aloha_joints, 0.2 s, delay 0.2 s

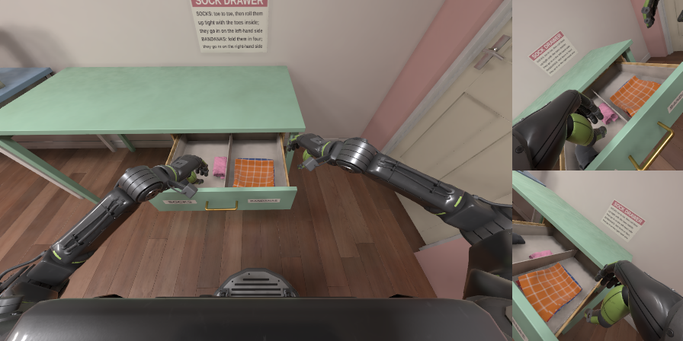R joints 49 54 -59 121 36 -52 48, 501 -138 254, 25 21 -94, 89 34 31, 56, tips 15 11 124, 21 83 125, 3 82 125, -13 83 122, -27 86 109. L joints 13 48 -24 131 30 -65 31, 443 186 215, 22 -12 -97, -92 29 -25, 12, tips 15 -33 124, 21 -60 125, 4 -60 125, -13 -61 121, -28 -63 109. Torso joints 372. Base. Head 0 52. Camera 97 0 696, 62 0 -79, 0 -100 0
[0.229, 0.829, -0.416, 2.278, 0.528, -1.134, 0.548, 0.12, 0.015, -0.033, 0.124, 0.021, -0.060, 0.125, 0.004, -0.060, 0.125, -0.013, -0.061, 0.121, -0.028, -0.063, 0.109, 0.858, 0.949, -1.025, 2.112, 0.620, -0.912, 0.842, 0.59, 0.015, 0.011, 0.124, 0.021, 0.083, 0.125, 0.003, 0.082, 0.125, -0.013, 0.083, 0.122, -0.027, 0.086, 0.109, 0.372, 0.000, 0.000, 0.000, 0.000, 0.907]

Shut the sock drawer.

[-0.047, 0.965, -0.263, 2.403, 0.443, -1.026, 0.642, 0.05, 0.015, -0.036, 0.125, 0.021, -0.057, 0.125, 0.004, -0.058, 0.125, -0.013, -0.058, 0.121, -0.027, -0.060, 0.109, 0.858, 0.949, -1.025, 2.111, 0.621, -0.911, 0.841, 0.59, 0.015, 0.011, 0.124, 0.021, 0.083, 0.125, 0.004, 0.082, 0.125, -0.013, 0.083, 0.122, -0.027, 0.086, 0.109, 0.372, 0.000, 0.000, 0.000, 0.000, 0.907]
